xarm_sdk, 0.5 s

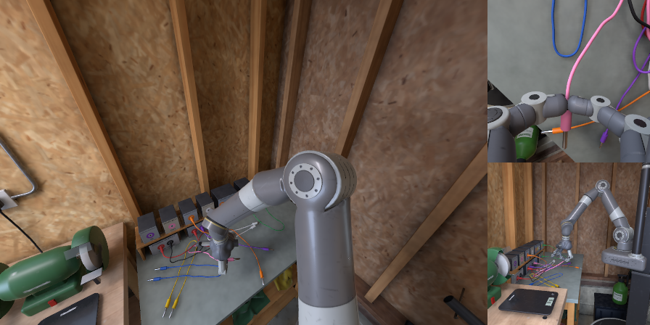R 453 181 110, 8 -5 -100, 99 -13 9, 0, tips 0 -13 158, 30 114 166, 0 8 160, -30 114 166. Base. Camera 30 147 847, 86 -9 -50, -11 -99 0
arm.set_servo_cartesian([453.2, 181.3, 109.9, 174.9, 2.5, 82.6])
arm.set_gripper_position(0)
arm.move_thumb(0.0, -13.3, 157.7)
arm.move_index(30.3, 113.9, 166.1)
arm.move_middle(0.0, 8.2, 160.0)
arm.move_ring(-30.3, 113.8, 166.2)
base.move(0.0, 0.0, 0.0)

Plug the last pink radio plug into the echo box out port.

arm.set_servo_cartesian([454.9, 197.7, 124.1, 175.5, 2.1, 92.4])
arm.move_thumb(0.0, -7.1, 154.7)
arm.move_index(30.3, 108.2, 169.4)
arm.move_middle(0.0, -1.7, 155.0)
arm.move_ring(-30.3, 106.5, 171.5)
